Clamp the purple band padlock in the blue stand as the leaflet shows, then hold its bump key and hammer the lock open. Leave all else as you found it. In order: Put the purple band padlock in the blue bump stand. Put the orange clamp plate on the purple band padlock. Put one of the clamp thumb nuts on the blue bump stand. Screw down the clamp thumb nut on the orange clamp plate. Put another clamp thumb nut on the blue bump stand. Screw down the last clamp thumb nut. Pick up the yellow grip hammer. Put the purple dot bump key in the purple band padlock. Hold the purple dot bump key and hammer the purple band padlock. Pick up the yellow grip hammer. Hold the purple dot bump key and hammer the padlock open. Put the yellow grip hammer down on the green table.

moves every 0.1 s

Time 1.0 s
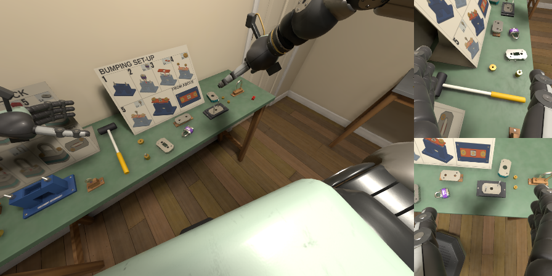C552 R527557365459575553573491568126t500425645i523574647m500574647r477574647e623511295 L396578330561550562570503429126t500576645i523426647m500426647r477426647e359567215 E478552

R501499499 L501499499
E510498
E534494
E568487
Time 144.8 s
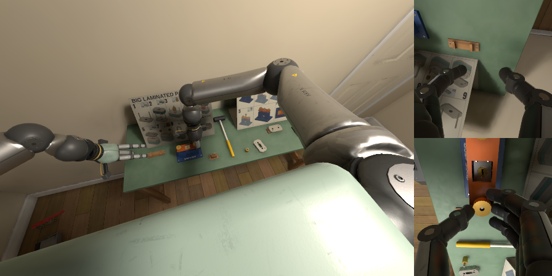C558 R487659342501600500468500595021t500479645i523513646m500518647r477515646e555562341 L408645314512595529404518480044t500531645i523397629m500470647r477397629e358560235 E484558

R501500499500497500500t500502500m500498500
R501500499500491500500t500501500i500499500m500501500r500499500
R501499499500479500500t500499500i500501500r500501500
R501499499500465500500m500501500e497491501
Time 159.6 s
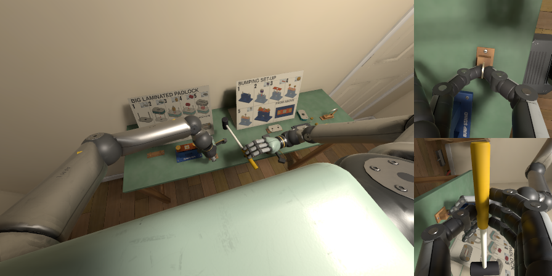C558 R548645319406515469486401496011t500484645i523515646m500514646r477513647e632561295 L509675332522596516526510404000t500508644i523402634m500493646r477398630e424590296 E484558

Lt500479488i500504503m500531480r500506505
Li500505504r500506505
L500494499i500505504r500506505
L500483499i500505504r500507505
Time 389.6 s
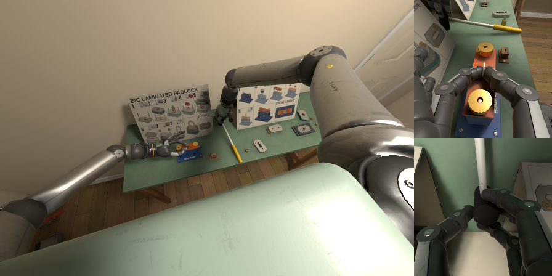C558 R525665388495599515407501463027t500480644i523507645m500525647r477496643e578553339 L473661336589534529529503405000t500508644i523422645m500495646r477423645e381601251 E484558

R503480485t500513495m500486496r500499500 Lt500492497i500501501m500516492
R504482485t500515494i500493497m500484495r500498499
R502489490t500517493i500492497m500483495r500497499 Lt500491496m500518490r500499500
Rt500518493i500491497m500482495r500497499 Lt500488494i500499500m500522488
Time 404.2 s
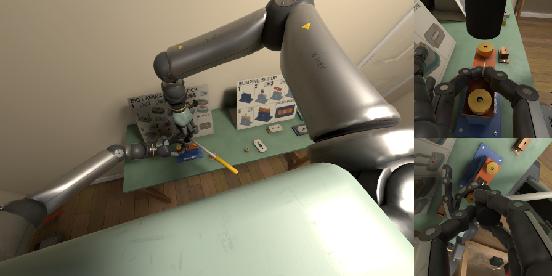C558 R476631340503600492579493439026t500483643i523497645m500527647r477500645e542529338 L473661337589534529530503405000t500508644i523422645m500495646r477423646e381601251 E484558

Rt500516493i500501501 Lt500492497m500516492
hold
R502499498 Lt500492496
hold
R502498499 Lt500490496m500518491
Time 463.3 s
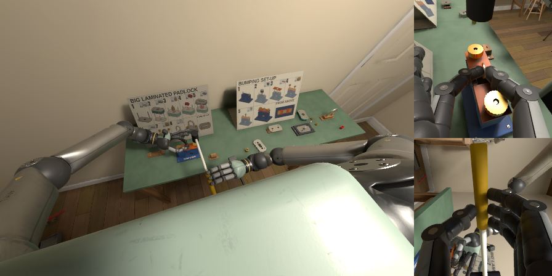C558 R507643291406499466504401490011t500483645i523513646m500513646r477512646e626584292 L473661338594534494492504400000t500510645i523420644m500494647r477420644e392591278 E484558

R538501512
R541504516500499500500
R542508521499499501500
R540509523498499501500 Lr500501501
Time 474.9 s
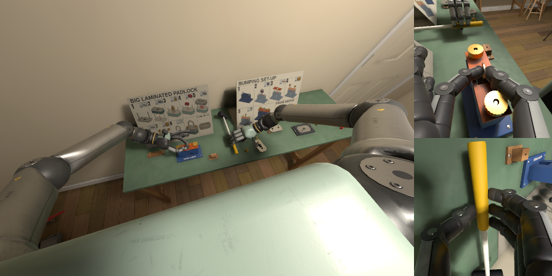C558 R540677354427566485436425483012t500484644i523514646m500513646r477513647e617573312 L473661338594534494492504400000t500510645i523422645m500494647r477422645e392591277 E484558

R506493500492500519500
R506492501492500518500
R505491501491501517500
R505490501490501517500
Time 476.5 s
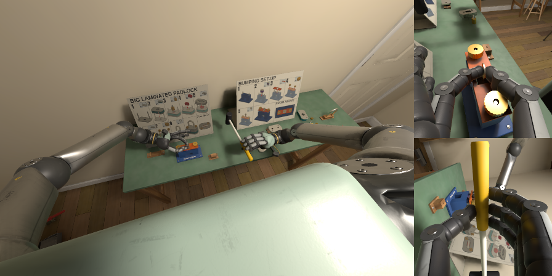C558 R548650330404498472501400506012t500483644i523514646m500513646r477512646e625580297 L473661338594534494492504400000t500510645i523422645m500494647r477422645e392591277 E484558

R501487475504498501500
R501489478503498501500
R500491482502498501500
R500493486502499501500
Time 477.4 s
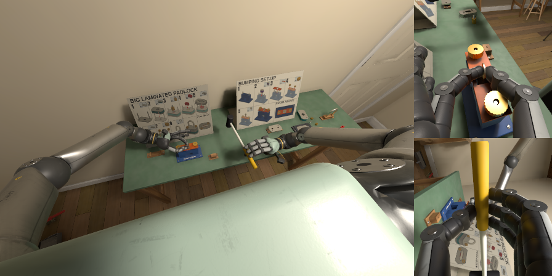C558 R549645320405498469502400502012t500483644i523514646m500513646r477512646e631574292 L473661338594534494492504400000t500510645i523422645m500494647r477422645e392591278 E484558

hold
R499499498
hold
R499498499501500500500
R499498499
hold
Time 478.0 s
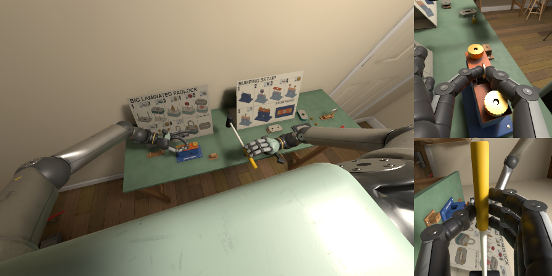C558 R549645320405498469502400502012t500483644i523514646m500513646r477512646e631574292 L473661338594534494492504400000t500510645i523422645m500494647r477422645e392591278 E484558

R498499498
R491499494502500500500
R482499488503499500500e500499501
R474498483503499501500e499500502
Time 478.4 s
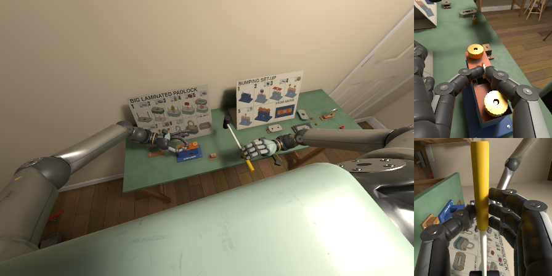C558 R544645317405499468502400499012t500483644i523514646m500513646r477512646e631573291 L473661338594534494492504400000t500510645i523422645m500494647r477422645e392591278 E484558

R469497481503499501500e499503500
R463497476503499501500
R460496473504499501500
R458496472504499502500
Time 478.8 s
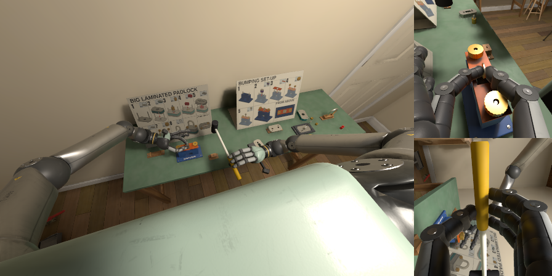C558 R528644307406498467504400495012t500483644i523514646m500513646r477512646e630575291 L473661338594534494492504400000t500510645i523422645m500494647r477422645e392591278 E484558

R459496472504500502500
R459495472503500502500
R462495474503500502500
R464497478502500502500
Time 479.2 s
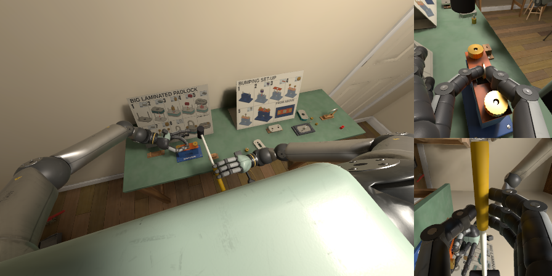C558 R510642295406496467507401491012t500483644i523514646m500513646r477512646e628582291 L473661338594534494492504400000t500510645i523422645m500494647r477422645e392591278 E484558

R467500483502500501500
R471503489
R475504492
R480503494
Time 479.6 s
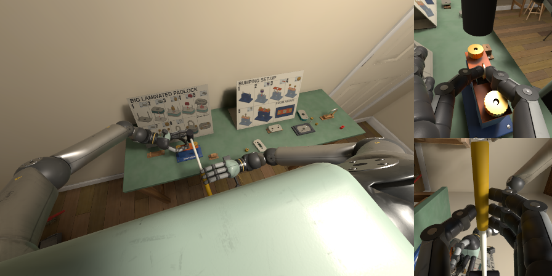C558 R498643291406496466508401490012t500483644i523514646m500513646r477512646e623590293 L473661338594534494492504400000t500510645i523422645m500494647r477422645e392591278 E484558

R485502495
R492501497
hold
hold
hold
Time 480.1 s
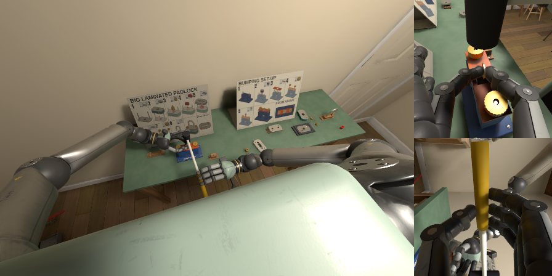C558 R495644290406496466507401490012t500483644i523514646m500513646r477512646e621592293 L473661338594534494492504400000t500510645i523422645m500494647r477422645e392591278 E484558

hold
L501500496500486500500t500489495i500499499m500509496r500499499e481515466
Rt500521490i500487495 L501500493500471500500t500484492i500498499m500516492r500498499e467530431
L497499492500469500500t500481491i500499499m500519490r500499499e474528428
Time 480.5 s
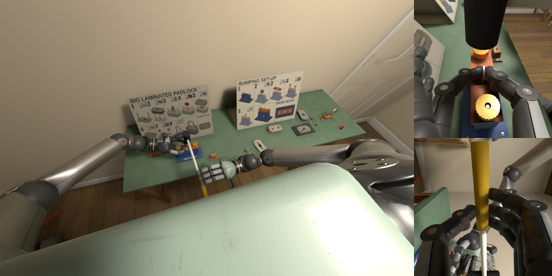C558 R495644290406496466507401490012t500483644i523514646m500513646r477512646e621592293 L473661337592534518518503402000t500508644i523421644m500494647r477421645e385598263 E484558

L497497495500480500500t500483491m500520489e487516457
L498497498i500501501m500522488r500501500e495505484
Lt500486492i500501501m500524487e499500497
L498497500
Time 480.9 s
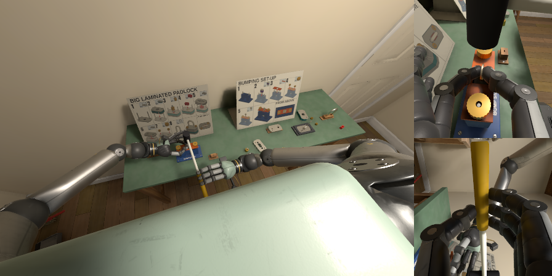C558 R495644290406496467507401491012t500483644i523514646m500513646r477512646e621593293 L473661337589535528529503404000t500507644i523421645m500493647r477422645e381602252 E484558

hold
hold
L498499499t500487494i500501500m500521489r500501501
L498501500501502499500t500490495m500517491
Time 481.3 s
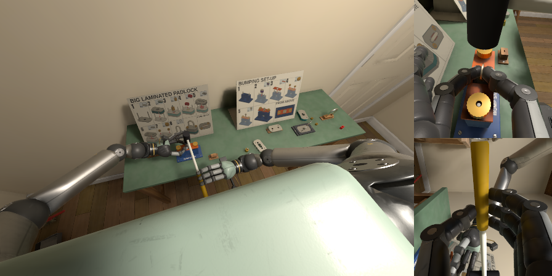C558 R495644290406496466507401490012t500483644i523514646m500513646r477512646e621592293 L473661337590534528529503404000t500507644i523422645m500493647r477422645e381602252 E484558

L499501502501515500500t500492496m500515493
L499501504500527500500t500493497m500513494
L498500504499521500500t500494497m500512494
Lm500511495
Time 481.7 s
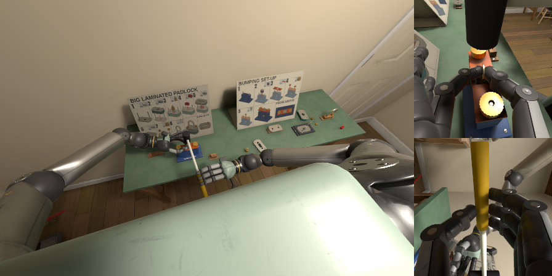C558 R495644290406496467507401491012t500483644i523514646m500513646r477512646e621593292 L473661338594533503502503400000t500509645i523423645m500494647r477423645e388596269 E484558

Rm500487494 Lm500509496
Lt500492497m500507497
L499500498500498501500t500490496i500498499m500510496r500497499
L500501496500485501500t500485492i500495498m500521489r500495498
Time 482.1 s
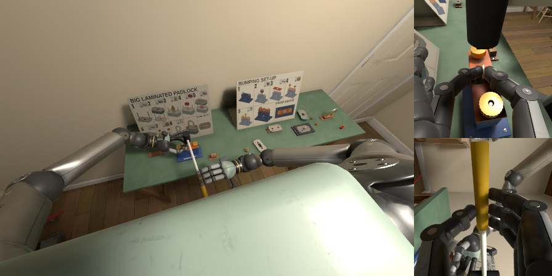C558 R495644290406496466507401490012t500483644i523514646m500513646r477512646e621592293 L473661338594534507506504400000t500509645i523422645m500494647r477421645e388596269 E484558

L500501494500473500500t500479488i500497499m500529482r500497498e479523439
L498499495500479500500i500499500r500500499
L498499497i500502501m500529482r500502501
Li500503501r500502501
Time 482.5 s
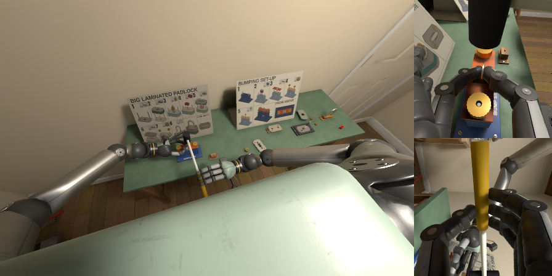C558 R495645291406496466507401490012t500483644i523514646m500513646r477512646e621593293 L473662338589535528529504404000t500507644i523420644m500494647r477420644e382602253 E484558

hold
hold
L498498498
L498497499
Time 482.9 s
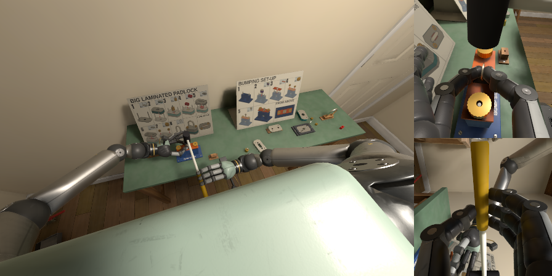C558 R495645290406496466507401490012t500483644i523514646m500513646r477512646e621593293 L473661337589535528529503404000t500507644i523422645m500494647r477422645e382602252 E484558

L498497499
R499499499
hold
hold
L498496499
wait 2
L498495499
hold
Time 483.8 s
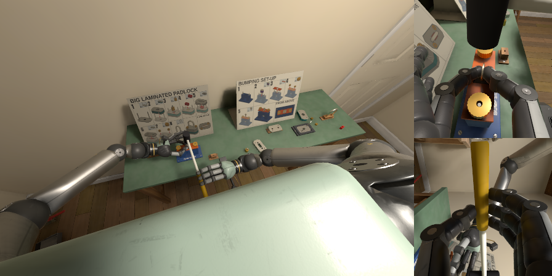C558 R495644290406496466507401490012t500483644i523514646m500513646r477512646e621593293 L473661337589535528529503404000t500507644i523422645m500494647r477422645e381602252 E484558

hold
Lt500481490m500530481r500501500
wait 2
L498498499t500485492i500501500m500524486
L498500499501502499500t500488494m500520489
L499501501501515499500t500490495m500517491
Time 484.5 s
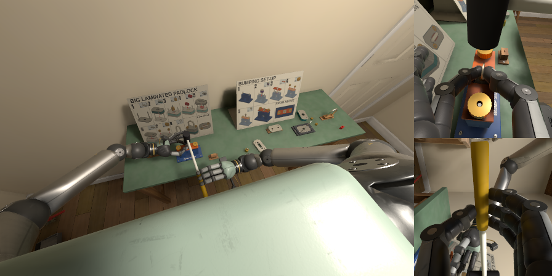C558 R495645290406496466507401490012t500483644i523514646m500513646r477512646e621593293 L473661337590534528528504404000t500507644i523423645m500494647r477423645e382602252 E484558

L499500503500527500500t500492497m500514493
L498499504499521501500t500493497i500499500m500513494
Lt500494497m500512494
Lm500510495
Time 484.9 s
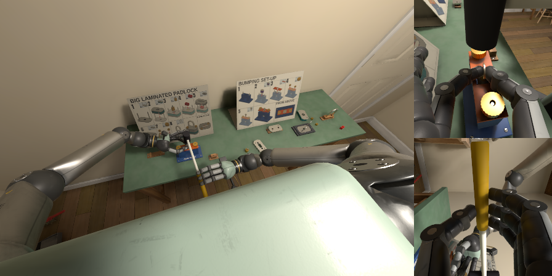C558 R495645290406496467507401491012t500483644i523514646m500513646r477512646e620593292 L473661338594534503502503400000t500510645i523422645m500495647r477423645e388595269 E484558

Lt500492497m500508496
R500495497502500501500
R507474495509500502500 Lt500493497i500499500r500499500
R510449491518500502500 Lr500498500
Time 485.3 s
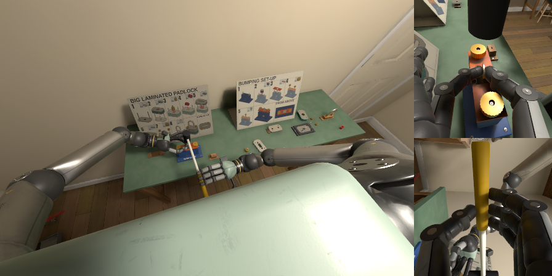C558 R497640289406497466509401485012t500483644i523514646m500513646r477511646e623589292 L473661338594534503502503400000t500509645i523422645m500494647r477422645e388595270 E484558

R494428493525500505500 Li500498499r500498499
R477429496524500508500 Lm500508496
R482485495505499503500e494505508 Li500498499r500499499
R497551495484500495500e485527504 Lr500498499
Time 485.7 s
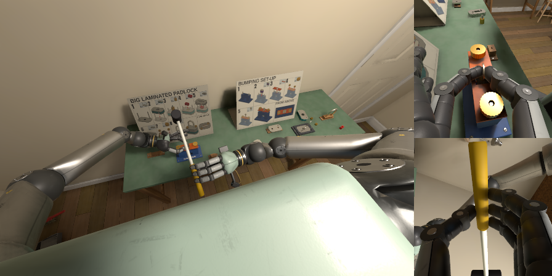C558 R492619288406500466514409461012t500483644i523513646m500513646r477513647e627580294 L473661338594534503502503400000t500509645i523420644m500494647r477420644e388595270 E484558

R510586502472500491500
R516596508469500490500
R518594511470500489500
R519534505489500495500
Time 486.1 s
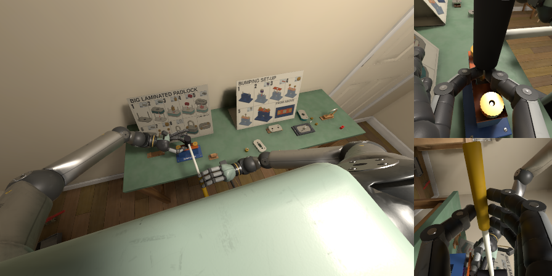C558 R497658290406498466501400504012t500483644i523510645m500513646r477517648e617598293 L473661338594535503502503400000t500509645i523419644m500494647r477419643e388595270 E484558

R520455499514500504500t500521491i500494498m500487495r500480492
R521412495527500508500
R504448492516500504500i500489496r500487494
R484506492498500499500t500522490i500487495m500489496r500490496
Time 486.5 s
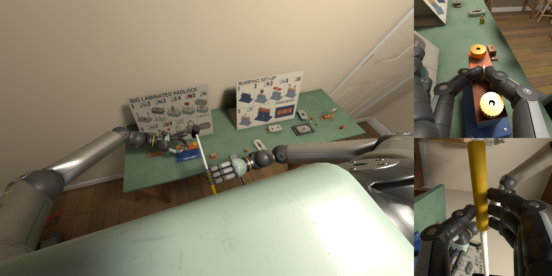C558 R504637289406501466506402481012t500483645i523513646m500512646r477512646e628581291 L472661338594535503502504400000t500509645i523419644m500494647r477419643e388595270 E484558

R480526495492500498500e482527507
hold
hold
hold
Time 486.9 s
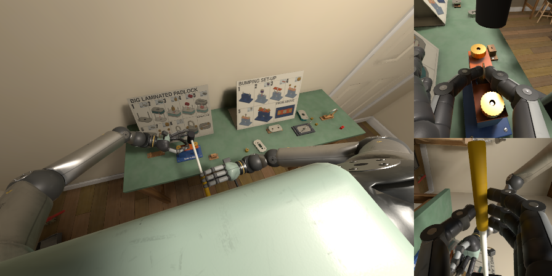C558 R499643288406500466505401488012t500483645i523513646m500512646r477512646e624588292 L473661338594534503502503400000t500509645i523419644m500494646r477419643e388595270 E484558

hold
hold
Li500499499m500507497r500499500
hold
L498499499
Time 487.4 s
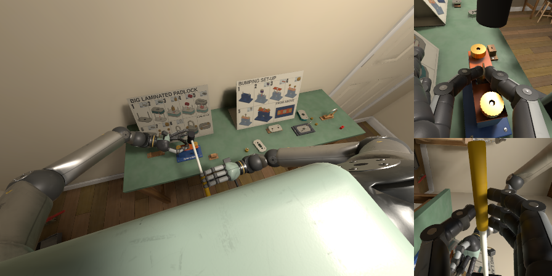C558 R499643288406500466504401488012t500483645i523513646m500512646r477512646e624588293 L473661338594534503502503400000t500509645i523418643m500494646r477418643e388595270 E484558

hold
hold
R499474501509499497500
R496446502518499494500
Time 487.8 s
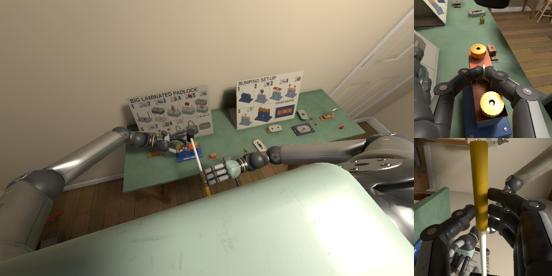C558 R499636289406506466502402480012t500483645i523513646m500512646r477511646e625585293 L473661338594534503502503400000t500509645i523418643m500494646r477418643e388595270 E484558

R480425499524499499500
R467429495523499505500
R476484494506500502500
R495549495485500495500
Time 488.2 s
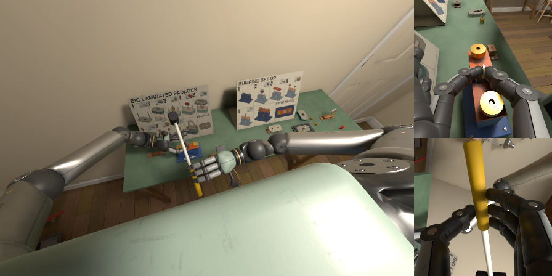C558 R490621288407512466502407464012t500483645i523512646m500512646r477512647e628578295 L473661338594534503502503400000t500509645i523418643m500494647r477418643e388595270 E484558

R512586503472500491500i500491496r500487494
R521595510469500490500e478537503
R523594513470500490500e473537505
R525537508488500495500i500488495r500490496
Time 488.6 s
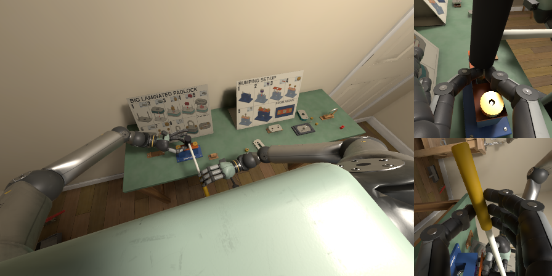C558 R498659292408508462489401505012t500483645i523508644m500513646r477519648e618594296 L472661338594534503502503400000t500509645i523418643m500494647r477418643e387595270 E484558

R527459501513501503500i500495498r500481493
R527413495527501507500i500498500r500478491 L499499499
R506445491517500505500i500491497r500487495
R480503491499500500500i500487495r500491496
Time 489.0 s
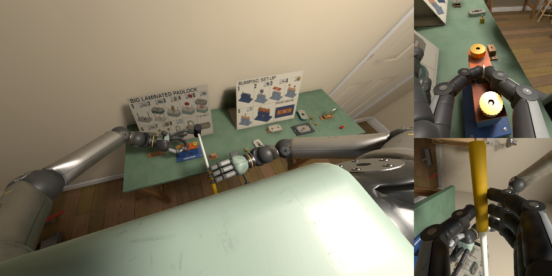C558 R504636291407511465495402481012t500483645i523513646m500512646r477511646e630575292 L472661339594535503502504400000t500509645i523418643m500493647r477418643e387595271 E484558

R474526495492500498500
R486514498
R497502498499500500500
R501499497500500500500
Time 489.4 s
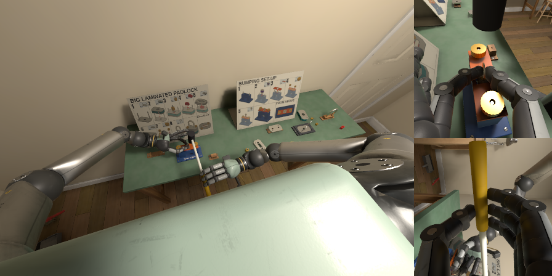C558 R499642289407510464494401488012t500483645i523513646m500512646r477511646e626584293 L473661338594534503502503400000t500510645i523418643m500494646r477418643e388595270 E484558

hold
R500482498507499500500
R499459497516497501500
R486436496523497503500
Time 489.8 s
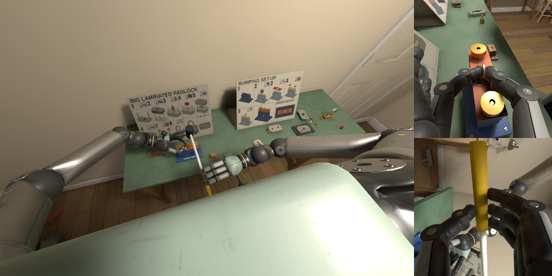C558 R499631289408515464495404473012t500483645i523513646m500512646r477511646e628579293 L472661338594534503502503400000t500510645i523418643m500494646r477418643e388595270 E484558

R468424496526499507500
R472465494512500504500e493502511
R489532493490500497500
R507579501475500492500i500491496r500487495
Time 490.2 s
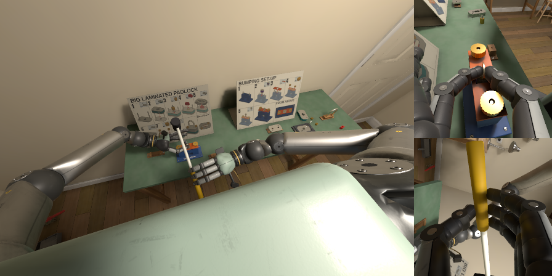C558 R491628287408516463496405469012t500483645i523512646m500512646r477512646e627579297 L473661338594534503502503400000t500510645i523418643m500494646r477418643e388595270 E484558

R519591508470500490500
R523595513469500489500
R524564511480500493500t500523489i500489496r500490496
R525490504504501501500i500492497r500485494
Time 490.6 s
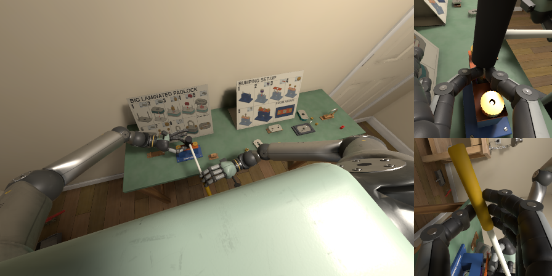C558 R501657291410512458486401501012t500483645i523508644m500513646r477518648e618593297 L473661338594534503502503400000t500510645i523418643m500494646r477418643e388595269 E484558

R527429497523501506500t500522490i500498500r500479492
R518423492524500506500i500494498r500484493 Lm500506498
R492476491507500502500i500487495r500492497
R474520493493500498500e481529512
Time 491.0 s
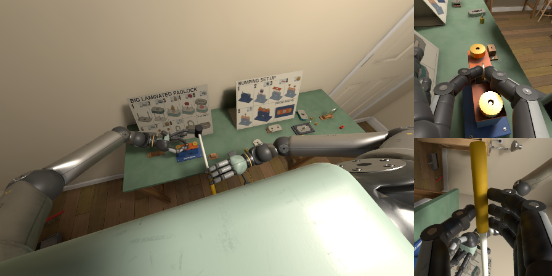C558 R503638290409516462491402481012t500483645i523514646m500513646r477511646e629576293 L472661339594534503502504400000t500509645i523418643m500493647r477418643e387595271 E484558

R478523496492500498500
R492507499
hold
hold
